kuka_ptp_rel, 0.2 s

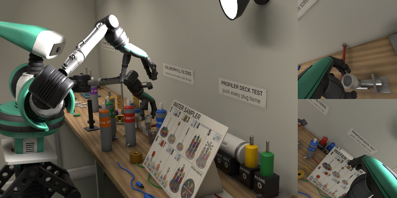R joints 33 110 19 124 110 -85 38, 354 -297 387, 0 0 -100, 100 0 0, 96, tips 15 -12 123, 21 106 124, 4 106 125, -13 107 122, -28 104 102. L joints 84 30 -75 98 47 -98 85, 553 81 117, -8 -4 -100, -91 -41 9, 47, tips 15 -16 125, 24 -77 125, 6 -78 125, -10 -39 62, -21 -39 58. Torso joints 253. Base. Camera -139 -1523 623, 39 89 -23, 91 -41 -4

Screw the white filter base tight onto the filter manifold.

R: PTP_REL {A1 -0.04, A2 0.16, A3 0.17, A4 -0.14, A5 0.17, A6 -0.02, A7 -0.06}
L: PTP_REL {A1 3.64, A2 -6.37, A3 -3.67, A4 -7.86, A5 3.53, A6 -9.64, A7 20.57}
L: GRIP(46.8)
L: SET_little({little_x -0.3, little_y 0.1, little_z 0.9})
SET_torso({t1 -1.0})
